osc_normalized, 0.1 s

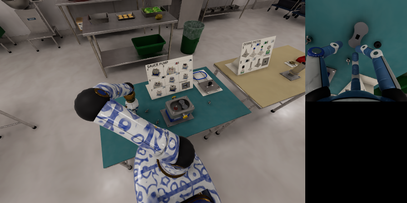R 459 109 78, -1 -1 -100, 100 -4 -1, 29, tips 0 -45 146, 12 -1 146, -10 3 148. Base. Head -20 54. Camera 9 127 808, 55 -20 -81, -34 -94 0

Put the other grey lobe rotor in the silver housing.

[0.011, 0.042, -0.028, -0.004, 0.003, 0.044, 0.59, 0.000, 0.000, 0.000, 0.000, 0.000, 0.000, 0.000, 0.000, 0.000, 0.000, 0.000, 0.000, 0.000, 0.000]
